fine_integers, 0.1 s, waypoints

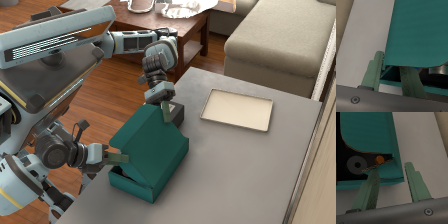R 486 -139 159, 48 66 -58, 76 2 65, 38. L 506 92 135, 51 -66 -54, -72 1 -69, 26. Base. Camera 957 -694 949, -37 67 -65, 88 47 -2
48635,-13916,15927,-16540,-22329,-14405,3788,50623,9236,13472,-16068,22104,-14897,2588,0,0,0

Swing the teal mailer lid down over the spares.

48087,-14816,17987,-17120,-22053,-13086,3788,50666,9209,13454,-16143,22110,-14895,2511,-6,21,0
